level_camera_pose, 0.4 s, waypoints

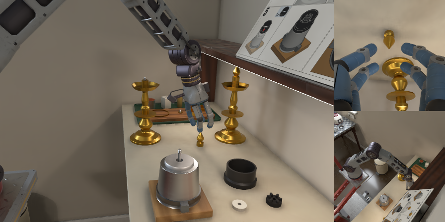R 123 341 851, 26 96 8, -31 1 95, 38, tips 19 -27 147, 18 27 147, -18 27 147, -18 -27 146. Base. Camera 426, 1 33 94, 100 -2 0
R531585463526596508469501595038t500500500i500500500m500500500r500500500 B500500500

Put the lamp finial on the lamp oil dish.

R535599464526596509469500595034t500502500i500498500m500498500r500502500
